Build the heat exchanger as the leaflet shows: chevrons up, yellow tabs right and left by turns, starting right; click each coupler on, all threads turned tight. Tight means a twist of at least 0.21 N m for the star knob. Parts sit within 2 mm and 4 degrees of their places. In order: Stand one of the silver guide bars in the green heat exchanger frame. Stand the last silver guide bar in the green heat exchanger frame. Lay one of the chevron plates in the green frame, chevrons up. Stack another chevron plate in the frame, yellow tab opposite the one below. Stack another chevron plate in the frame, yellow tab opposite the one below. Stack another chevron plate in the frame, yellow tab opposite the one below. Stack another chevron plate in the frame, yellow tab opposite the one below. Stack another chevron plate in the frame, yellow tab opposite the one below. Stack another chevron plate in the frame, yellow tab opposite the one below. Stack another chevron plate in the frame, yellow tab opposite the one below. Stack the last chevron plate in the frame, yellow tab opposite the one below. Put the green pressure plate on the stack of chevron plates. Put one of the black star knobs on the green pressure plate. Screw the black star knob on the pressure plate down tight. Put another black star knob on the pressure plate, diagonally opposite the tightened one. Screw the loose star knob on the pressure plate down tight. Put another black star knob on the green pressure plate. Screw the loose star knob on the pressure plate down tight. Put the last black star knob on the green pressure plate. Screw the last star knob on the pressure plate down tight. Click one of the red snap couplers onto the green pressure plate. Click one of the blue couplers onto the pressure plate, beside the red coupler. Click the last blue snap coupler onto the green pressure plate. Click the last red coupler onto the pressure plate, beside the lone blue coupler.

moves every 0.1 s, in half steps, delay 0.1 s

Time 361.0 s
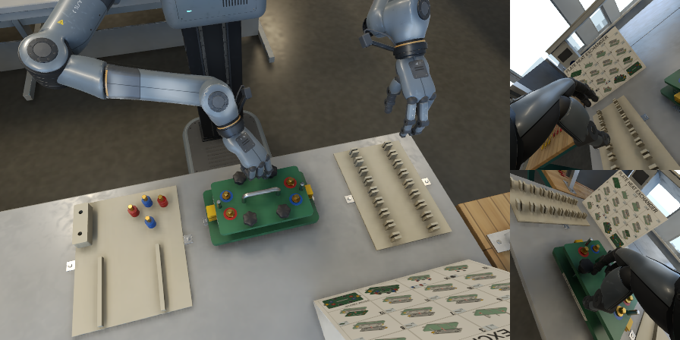C559 R501676356500600500570500429027t517517624i526577625m506543575r487540567e395614383 L584641369504598483475518595067t516495624i527412625m506412625r487460567e596579488

R524500538
R541500533i500502500
R548502526i501507501 L503502500
R549502511i501511502
R536502502i501510501
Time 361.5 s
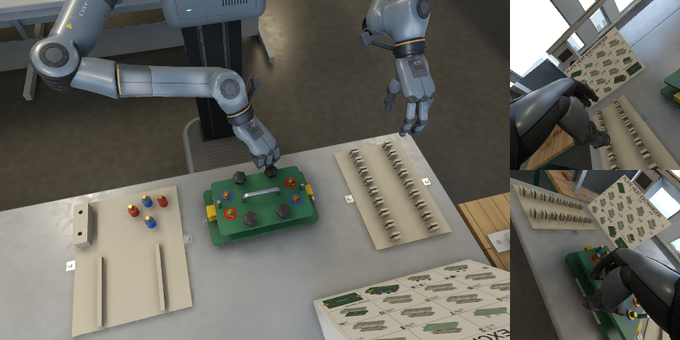C559 R508676365499600500570500429023t517517624i526570624m506543575r487540567e399617382 L585641370504598483475518595067t516495624i527412625m506412625r487460567e596579488

L500500500
Ri500501500 L497498500
Ri500498500
hold
R500500500
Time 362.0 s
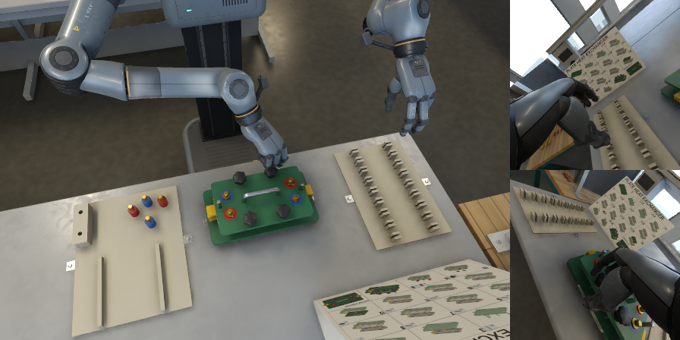C559 R512676364499600500570501429026t517517624i526576625m506543575r487540567e404618381 L585641370504598483475518595067t516495624i527412625m506412625r487460567e596578488

R501500496
R504500485
R504500475e506490495
R489500467
R472500467
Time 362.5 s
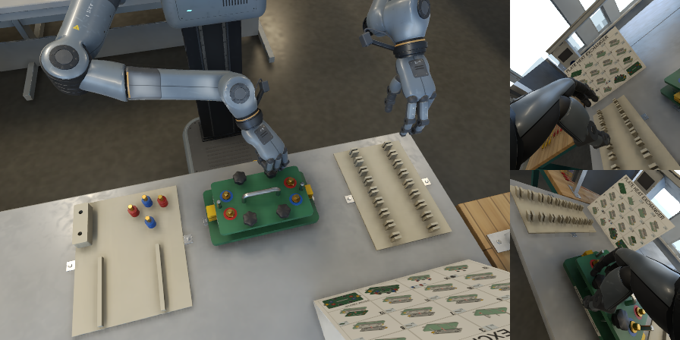C559 R512676361499600500570501429026t517517624i526575625m506543575r487540567e404617381 L585641370504598483475518595067t516495624i527412625m506412625r487460567e596578488

R455500469
R447502478
R448502496i499489500
R461502516i499486499 L494498501
R489500532i499488499
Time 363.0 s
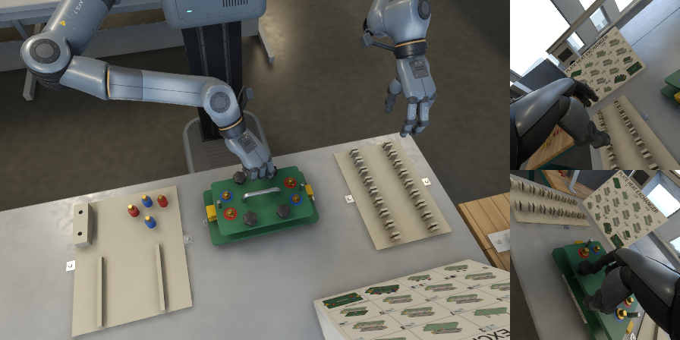C559 R501676356500600500570500429028t517517624i526579625m506543575r487540567e396615383 L585641369504598483475517595067t516495624i527412625m506412625r487460567e596579488

R513500537i499492499
R533500537i500497500e526506492
R545502531i500502500 L503502500
R551502518i501506501 L504502501
R545502503i501509501
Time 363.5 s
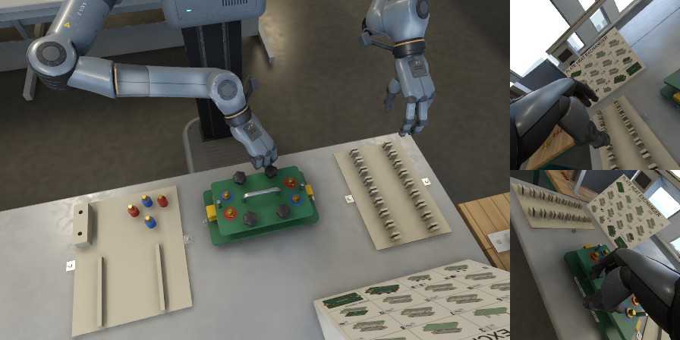C559 R507676364500600500570500429021t517517624i525566624m506543575r487540567e398616382 L585641370504598483476518595067t516495624i527412625m506412625r487460567e596579488

R530502487i501508501
R509500474 L498498499
R487498468 L496498499
R471498466 L496498499
R454502468
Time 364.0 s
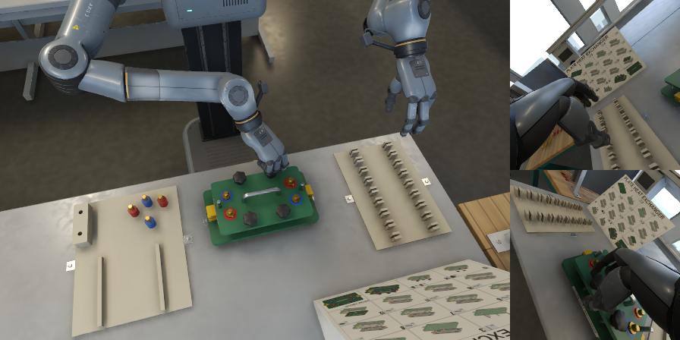C559 R511676360500600500571501429027t517517624i526579625m506543575r487540567e404617381 L585641370504598483475518595067t516495624i527412625m506412625r487460567e596579488

R444502475i499494500e456484509
R443502490i499488500e457486511 L494498498
R451504506i498482500e464492511 L492496497
R472504524502504501500i498476499 L491496498
R505502541i498480498
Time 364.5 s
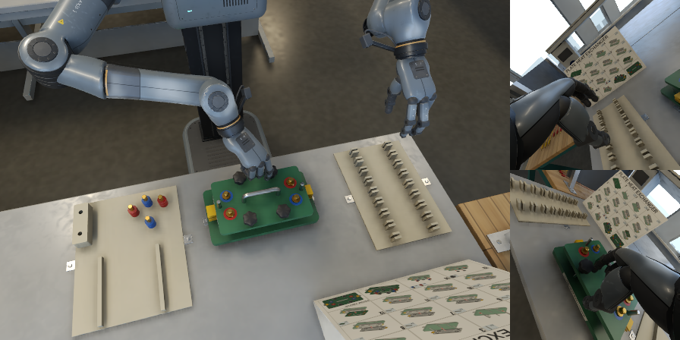C559 R501676356499600500570500429029t517517624i527582626m506543575r487540567e394614383 L585642369504598483475517595067t516495624i527412625m506412625r487460567e596579488

R533498539i499494499 L505500506
R549500534500498500500i500503500 L509502504
R551502518i501507501 L506502502
R545504503i501511502
R530502487 L500500500
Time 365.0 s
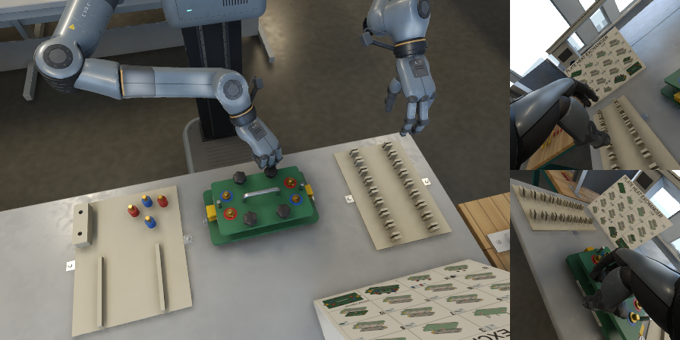C559 R510676364500600500570500429024t517517624i526572624m506543575r487540567e400618382 L585641370504598483475518595067t516495624i527412625m506412625r487460567e596578488

R509500474
R487498468 L497500500
R479498467t500498500i500502500e486486499 L497500498
R499502472
R513502470499490502500
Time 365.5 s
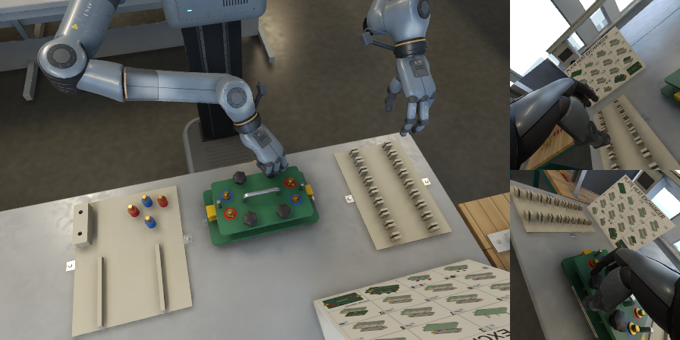C559 R512676359500600501571501430027t517516624i526575625m506543575r487540567e403617381 L585641370504598483475518595067t516495624i527412625m506412625r487460567e596579488

R510502477499452502500i500502500 L496500495
R504502495500418500500e494442488
R498498499501414498500
R503496500501422498500 L502498504
R503496500500426500500
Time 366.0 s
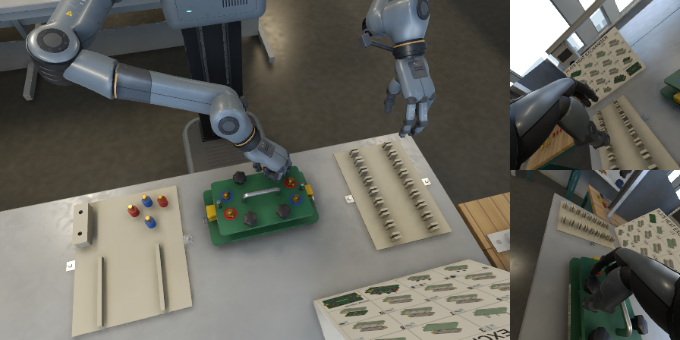C559 R513677355499600500597501477029t517515624i526577625m506543575r487540567e404607378 L585641369504598483475518595067t516495624i527412625m506412625r487460567e596579488

R503498500500428500500
R503498500501428498500e534530498
R503500502503424500500e539558504
R500500503502412501500
R500500503502408501500
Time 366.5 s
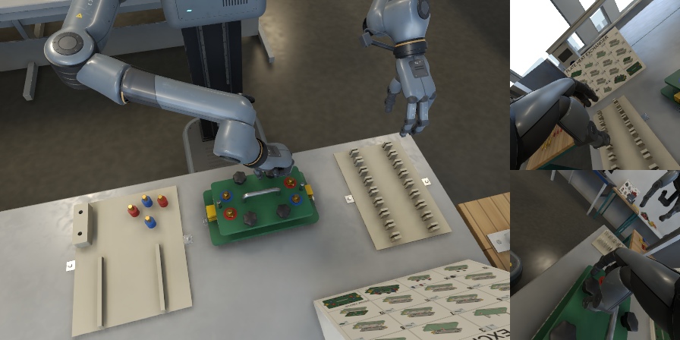C559 R514676355500600499590501544029t517515624i526577625m506543575r487540567e413608377 L585641370504598483475518595067t516495624i527412625m506412625r487460567e596579488

R502500504502440501500
R500500503502478501500
hold
hold
hold
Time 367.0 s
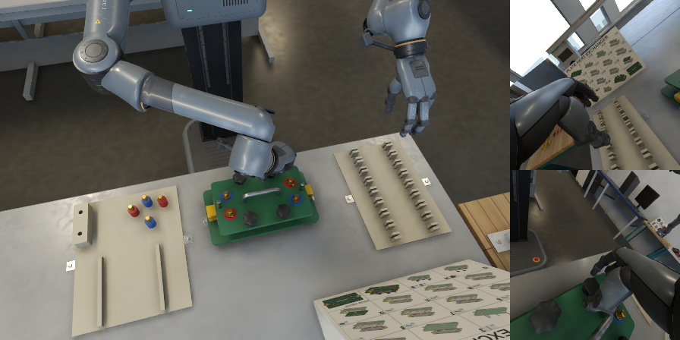C559 R514676355500600500569500573029t517515624i526577625m506543575r487540567e424612378 L585641370504598483475518595067t516495624i527412625m506412625r487460567e596579488

hold
hold
hold
hold
R500500500498502499500
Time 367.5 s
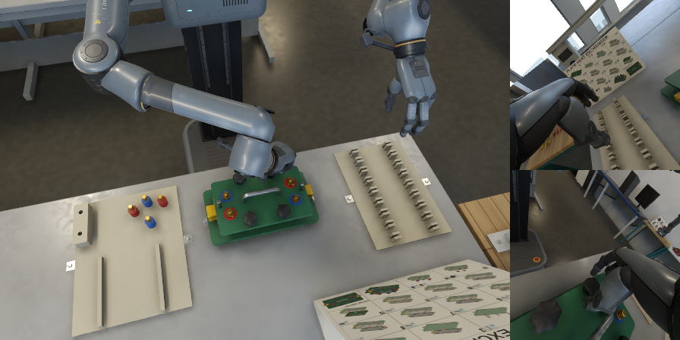C559 R514676355500600500569500573029t517515624i526577625m506543575r487540567e424612378 L585641370504598483475518595067t516495624i527412625m506412625r487460567e596579488

R501500498498500499500
R501500498500468500500
R500498500500436500500
R503498502502448501500
hold
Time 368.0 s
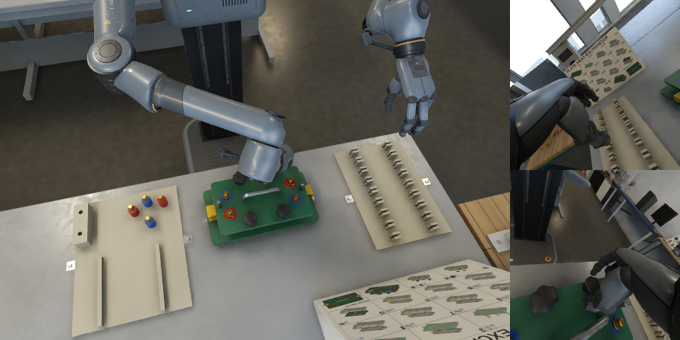C559 R514676355501600499547500588029t517515624i526577625m506543575r487540567e431613378 L585641370504598483475518595067t516495624i527412625m506412625r487460567e596579488

R499500502500496500500
Rt500504500i500497500
Rt500506500i499495500
Ri500495500
Rt500505500i499495500
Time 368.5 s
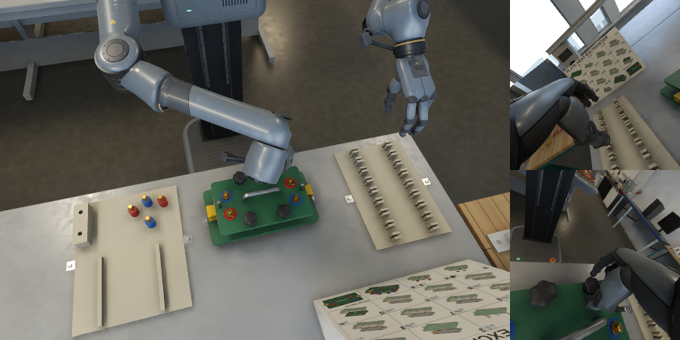C559 R514676355500600500543500590023t517519624i526574625m506543575r487540567e435613379 L585641370504598483475518595067t516495624i527412625m506412625r487460567e596579488

Rt500505500i499495500
Rt500505500i500495500
Rt500505500i499495500
Rt500500499i499494500
Rt501506498i500494498
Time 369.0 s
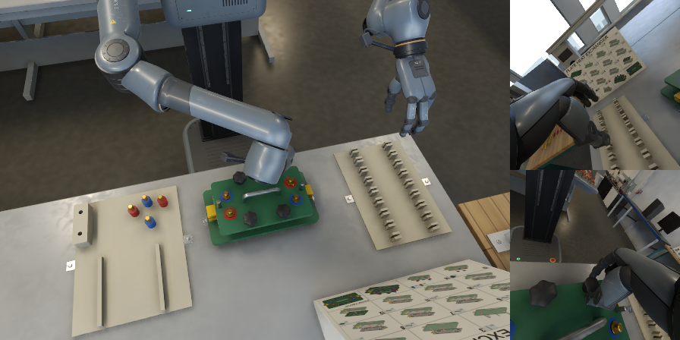C559 R514676355500600500543500590015t516524624i525568625m506543575r487540567e435613379 L585641370504598483475518595067t516495624i527412625m506412625r487460567e596579488

Rt502518495i499484494m500500498r500500497
Rt502524493i498481492m500500497
Rt502518496i499485495m500500497r500500497
R500498500500504500500m500500497r500500497
R500498500500528500500t503519495i498482494m500500497r500500497e469492492
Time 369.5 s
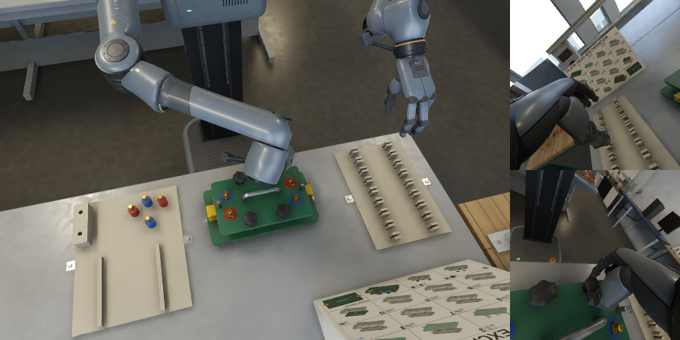C559 R514676355500600500543500590012t516526623i525566624m506544572r487540563e435613379 L585641370504598483475518595067t516495624i527412625m506412625r487460567e596579488

R501498498500552500500t503521494i498481493m500500497r500500497
R500498497498562499500t505522493i499480492m500500497r500500497
R500498497498566499500t508525492i498477491m500500497
R502498497500566500500t510527491i498474489m500500497r500501498
R502498497500564500500t511528490i498473488m500500497r500501498
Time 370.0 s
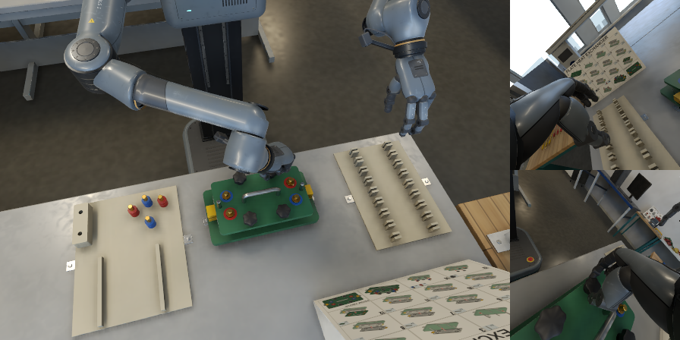C559 R513676355499600499580501559011t511527623i525565624m506544567r487540559e421612377 L585641370504598483475518595067t516495624i527412625m506412625r487460567e596579488

R501498498500550497500i498474489m500501498
R500498497500534497500t512529490m500501498r500501499e473486500
R501498496498524499500
R502498497497522500500
R502498497500524500500
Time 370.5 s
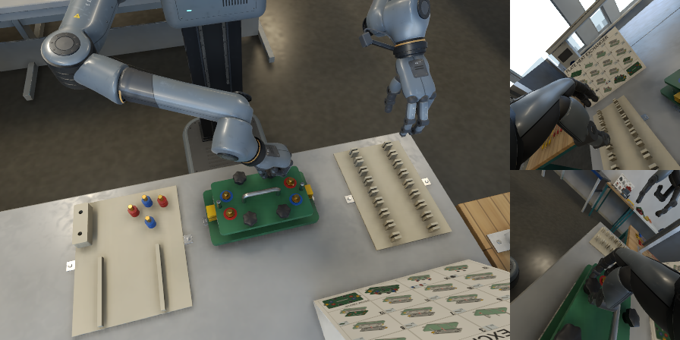C559 R513676355500600500596500528011t510527623i525565624m506545563r487542557e411609378 L585641370504598483475518595067t516495624i527412625m506412625r487460567e596579488

R501498496500524500500t514529490r500501499
R501498496500524500500
R501498496498524499500
R500498497498524499500e487486500
R500498497499524502500
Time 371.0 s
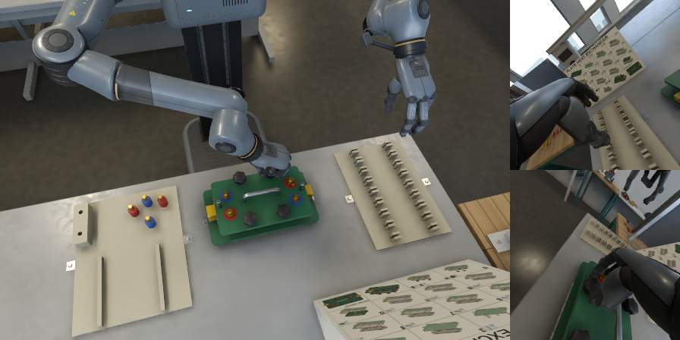C559 R513676355500600500600500508012t511526623i525565624m506545563r486543556e408607378 L585641370504598483475518595067t516495624i527412625m506412625r487460567e596579488

R501498498499524502500t514529489i498473488
R501498498500526500500
R498498499500540500500
R498498499498558499500t515530489
R500498500498566499500
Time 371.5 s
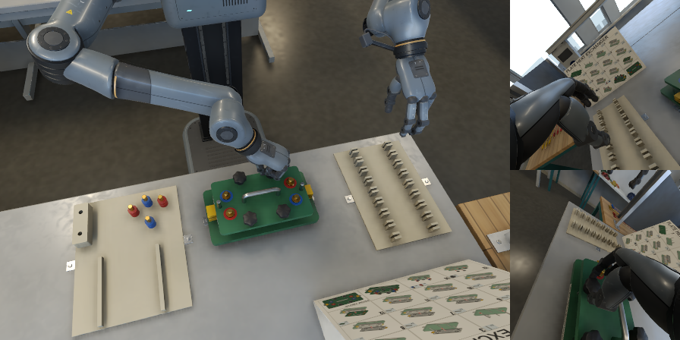C559 R513676355499600500598501480012t512526623i525565624m506545563r486543556e405606378 L585641370504598483475518595067t516495624i527412625m506412625r487460567e596579488

R500498500500568500500
R500498500500568500500
R499498502500568500500
R500496503499568502500
R500496503499566502500e534524501
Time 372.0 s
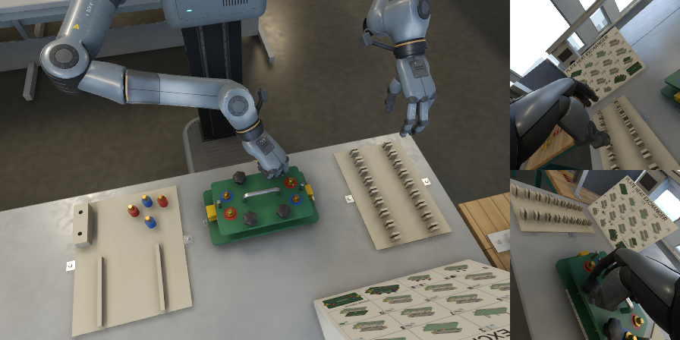C559 R513677355500600501569501428012t513526623i525565624m506545563r486543556e405616380 L585641370504598483475518595067t516495624i527412625m506412625r487460567e596579488

R500496503498550499500t516530489
R500496503500534500500
R499498502500488500500
Rt520530489
hold
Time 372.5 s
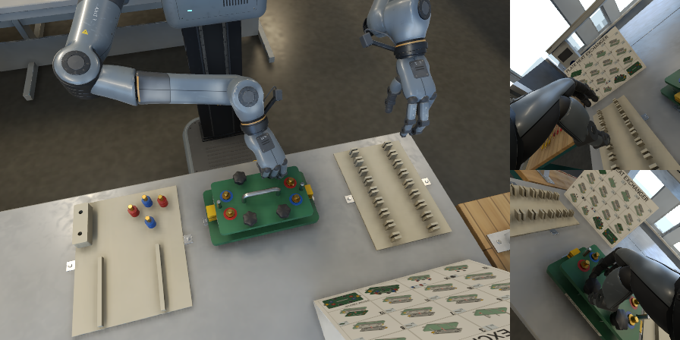C559 R513677355500600500554500416012t512526623i525565624m506545563r486543556e409620381 L585642370504598483475518595067t516495624i527412625m506412625r487460567e596579488

hold
hold
Rt510517496i498484495
Rt501502500i500498500
Rt500499500i500501500
Rt501498500i500501500
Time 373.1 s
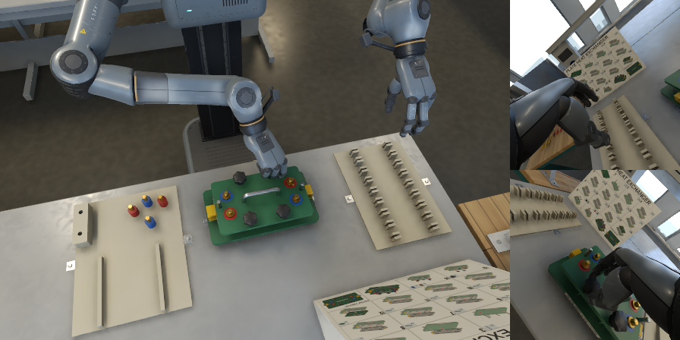C559 R513676355500600500555500416014t511525623i525566625m506545563r486543556e408620381 L585641370504598483475518595067t516495624i527412625m506412625r487460567e596579488

Rt502498500i500501500
Rt501498500i500502500
R498500499t503492500i501508500m500499504r500499503
Rt504491500i501510499m500499507r500498506
Rt504495501i501506500m500499508r500497507
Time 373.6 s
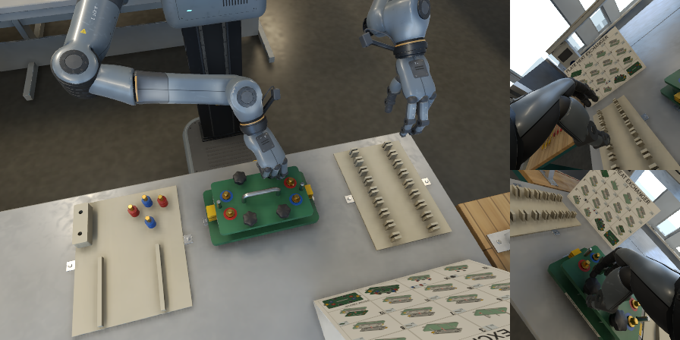C559 R513676355500600500554500416023t513519623i526573625m506544566r487542558e408620381 L585641370504598483475518595067t516495624i527412625m506412625r487460567e596579488

Ri500501500m500500506r500499506
Rt501501500m500500504r500500504
Rm500500503r500500503
hold
Rr500500501
R498488499
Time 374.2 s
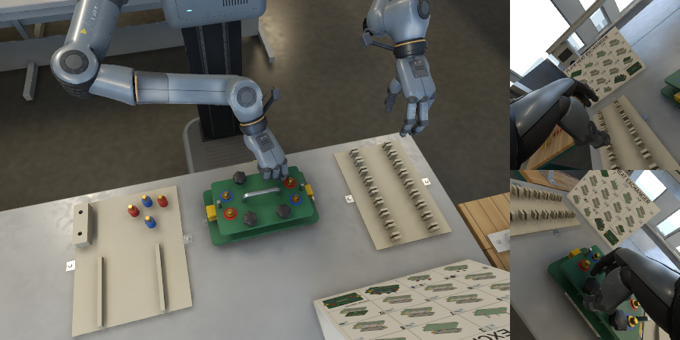C559 R513676355500600500554500416026t516517623i526576625m506543574r487540566e408620381 L585641370504598483475518595067t516495624i527412625m506412625r487460567e596579488

R496464499
R491446498
R490442497
R492452497e495470494
R497476500
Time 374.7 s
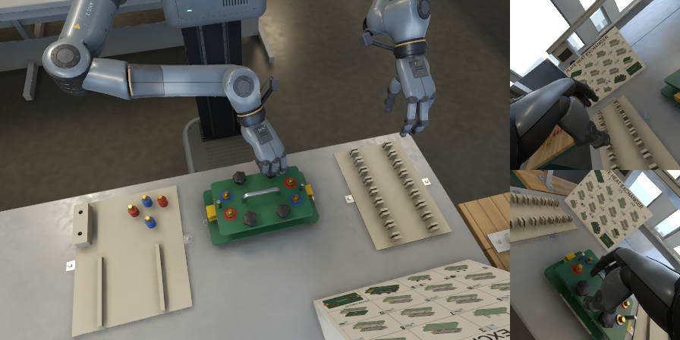C559 R511667355500600500554500416026t516517623i526576625m506543575r487540567e406616380 L585641370504598483475518595067t516495624i527412625m506412625r487460567e596579488

R500492500
hold
hold
Ri500501501
Rt500494501i501508501m500501509
Rt500484501i502518501m500512531
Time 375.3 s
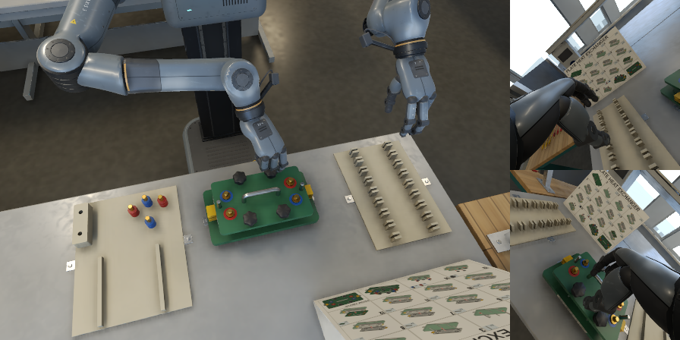C559 R511664355500600500554500416027t516516623i526577625m506543575r487540567e406613379 L585641370504598483475518595067t516495624i527412625m506412625r487460567e596579488

Rt501479500i502522499m500541546
Rt501477498i502519498m500553538
Rm500548517
Ri501506498m500528502
hold
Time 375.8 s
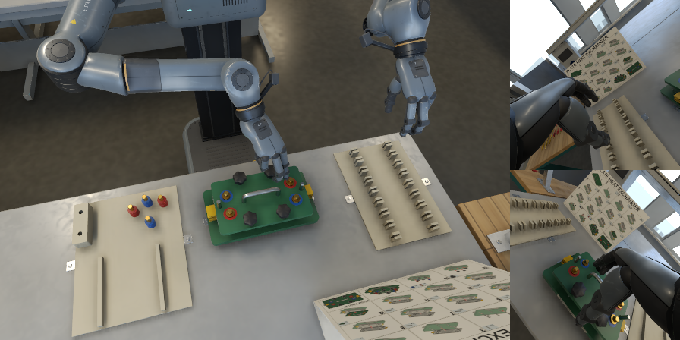C559 R511664355500600500554500416096t517489622i529604624m506599626r487540567e406613379 L585641370504598483475518595067t516495624i527412625m506412625r487460567e596579488

Rm500505499
hold
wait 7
R490484497500502500500
R474472495500506500500
R446482489500514500500
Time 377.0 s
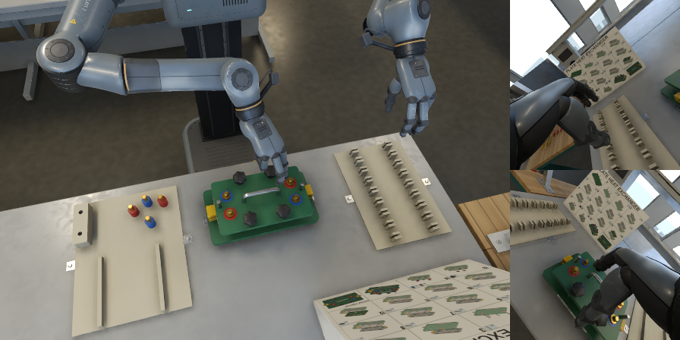C559 R510663355500600500553500415096t517487622i529602625m506607624r487540567e405613379 L585642370504598483475518595067t516495624i527412625m506412625r487460567e596579488

R416504485502520501500t500509502i500499500m500497500
R403516480502522501500t500514502i499494500m500491500e426496525
R402518482500522500500t500516501i499491499m500488500e426490529
R403518483499524502500t500512500i499492499m500488500e432488531
R404518481499524502500t500510499i499492499m500488500
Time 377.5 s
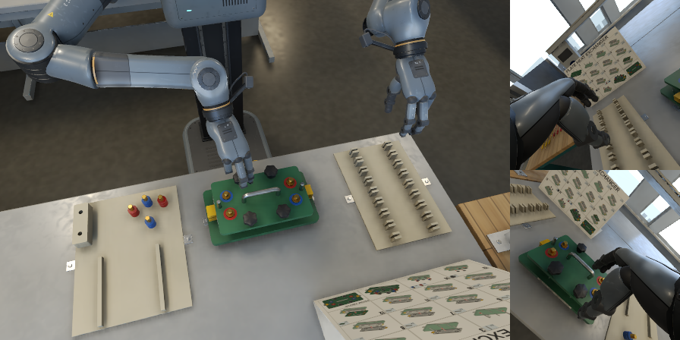C559 R489663351500600501538501408079t517501624i528594626m506599624r487540567e389611385 L585641370504598483475518595067t516495624i527412625m506412625r487460567e596579488

R404518481502522501500t499512500i499489500m500488500
R403518483502522501500t499509500i499488500m500488500
R404520481500522500500i499489500m500488500
R404524481499522502500t500503500i500495500m500495500e448480543
R409534482500518503500i500496500m500495500e455480541
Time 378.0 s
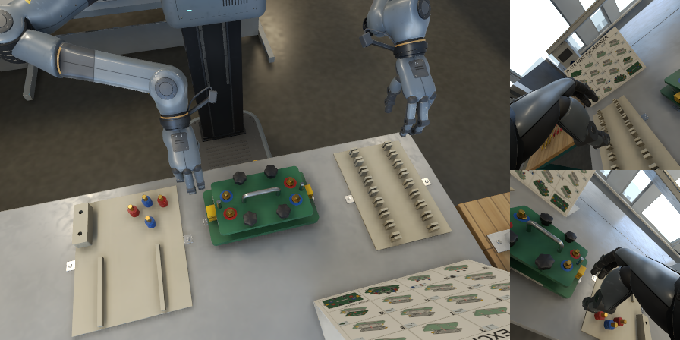C559 R463668346500600501518501402047t516515624i526578625m506579625r487540567e372607396 L585641370504598483475518595067t516495624i527412625m506412625r487460567e596579488

R416546485502514501500t500503500e467486535
R432552487500510500500t500501500m500498500
R447550491t501508499i500495499m500496499r500500498
R466538495t500501500i500499500m500499500r500500501
R482522497i500501500r500500501
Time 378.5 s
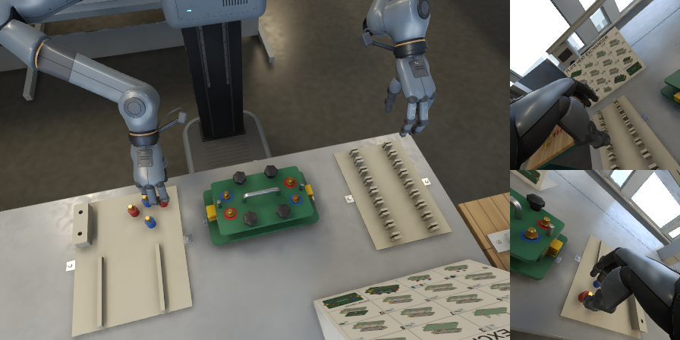C559 R443679342500600501506501400038t517519623i526573625m506574624r487540566e363605405 L585641370504598483475518595067t516495624i527412625m506412625r487460567e596579488

R494510498r500500501
Rm500501500
hold
hold
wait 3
R500508500
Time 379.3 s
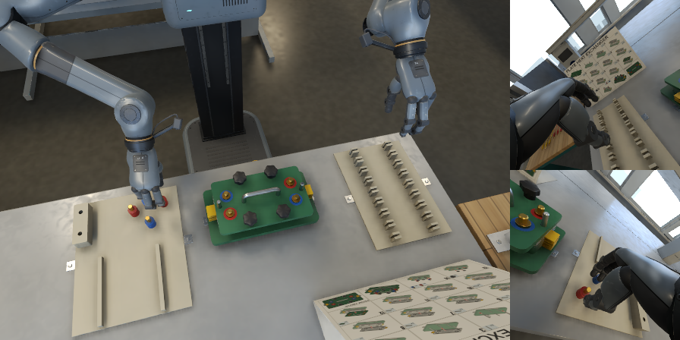C559 R441682342500600501506501400039t517519624i526574625m506574624r487540567e362606406 L585641370504598483475518595067t516495624i527412625m506412625r487460567e596579488

R497518500
R497526500
R500530500
R500532500
R499530502
